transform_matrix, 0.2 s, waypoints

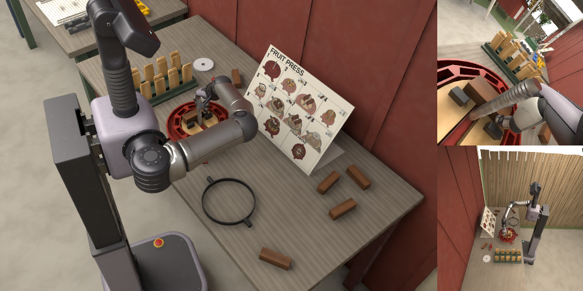R 349 270 106, -5 0 -100, -25 97 2, 24, tips 13 19 105, 21 56 106, 6 57 105, -9 37 47. Base. Camera -9 -820 1245, 23 60 -77, 93 -36 0
matrix: -0.967 -0.252 -0.047 0.349 -0.252 0.968 0.004 0.270 0.044 0.015 -0.999 0.106; gripper: 0.024; thumb: 0.013 0.019 0.105; index: 0.021 0.056 0.106; middle: 0.006 0.057 0.105; ring: -0.009 0.037 0.047
base: 0.000 0.000 0.000

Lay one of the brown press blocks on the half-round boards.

matrix: -0.967 -0.252 -0.047 0.349 -0.252 0.968 0.003 0.269 0.045 0.015 -0.999 0.106; gripper: 0.011; thumb: 0.014 0.022 0.104; index: 0.020 0.055 0.105; middle: 0.006 0.056 0.105
